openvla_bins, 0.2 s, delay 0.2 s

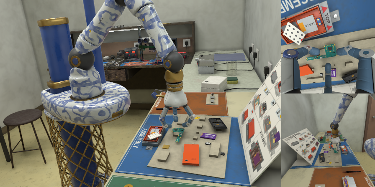R 140 125 945, 9 94 32, 89 -22 40, 48, tips 0 -32 133, 27 16 133, -28 16 132. Base. Camera 474, -10 -94 -32

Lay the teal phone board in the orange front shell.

128 128 128 128 128 128 86 128 128 128 128 128 128 128 128 128 128 128 128
